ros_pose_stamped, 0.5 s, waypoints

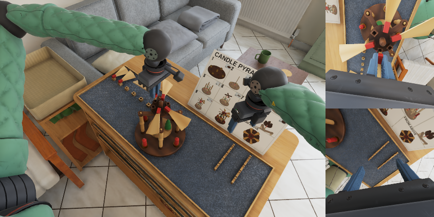R 717 -143 988, 0 0 -100, 84 -55 0, 80. L 611 167 1024, 0 6 -100, -100 6 0, 11. Camera 245 -160 1566, 48 38 -79, 63 -77 2
right_pose: {position: {x: 0.7167, y: -0.1431, z: 0.9876}, orientation: {x: 0.880, y: 0.474, z: 0.001, w: 0.000}}
right_gripper: {position: 0.0799}
left_pose: {position: {x: 0.6110, y: 0.1672, z: 1.0244}, orientation: {x: -0.685, y: 0.728, z: 0.020, w: 0.020}}
left_gripper: {position: 0.0107}

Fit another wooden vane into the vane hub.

right_pose: {position: {x: 0.7168, y: -0.1429, z: 0.9875}, orientation: {x: 0.880, y: 0.474, z: 0.001, w: 0.000}}
left_pose: {position: {x: 0.6114, y: 0.1653, z: 1.0156}, orientation: {x: -0.684, y: 0.728, z: 0.024, w: 0.021}}
left_gripper: {position: 0.0000}
